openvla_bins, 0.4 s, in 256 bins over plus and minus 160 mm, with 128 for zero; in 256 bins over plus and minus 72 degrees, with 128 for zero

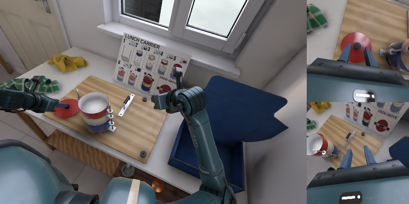R 21 -14 561, -37 -5 93, 91 -20 36, 36. L -440 6 676, 13 7 99, 92 37 -15, 40. Base. Camera 1387, 14 -65 -74

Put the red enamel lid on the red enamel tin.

128 128 128 128 128 128 82 129 136 154 128 128 128 92 128 128 128
